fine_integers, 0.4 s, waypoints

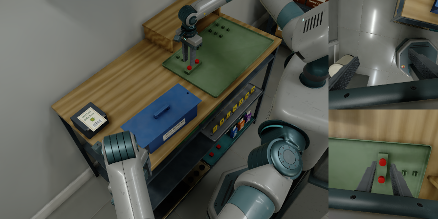R 575 -300 78, 0 0 -100, 94 -34 0, 35. L 391 449 272, 0 0 -100, 9 -100 0, 128. Base. Camera 116 669 1087, 34 -51 -79, -88 -47 -8
57526,-29967,7789,-25648,-18102,13,3549,39105,44883,27153,-31377,-1343,10,12800,0,0,0

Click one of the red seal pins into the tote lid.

57347,-30038,3830,-25663,-18101,50,3549,39125,44859,27158,-31372,-1341,8,12800,10,12,6
